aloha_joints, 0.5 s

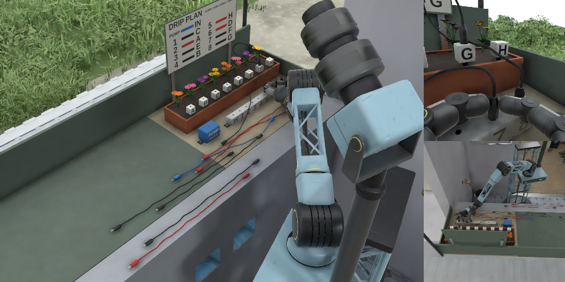R joints 62 63 -8 81 -22 -52 110, 548 -916 976, 66 -75 -10, -75 -66 -1, 10, tips 0 -18 157, 30 107 171, 0 15 161, -30 94 176. Torso joints 517. Camera -88 957 2276, 36 -67 -65, -88 -47 0
[1.080, 1.098, -0.132, 1.412, -0.385, -0.906, 1.916, 0.06, 0.000, -0.018, 0.157, 0.030, 0.107, 0.171, 0.000, 0.015, 0.161, -0.030, 0.094, 0.176, 0.517]

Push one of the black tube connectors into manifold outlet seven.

[1.083, 1.033, -0.133, 1.520, -0.382, -0.935, 1.905, 0.17, 0.000, -0.026, 0.158, 0.030, 0.116, 0.164, 0.000, 0.023, 0.160, -0.030, 0.115, 0.165, 0.517]
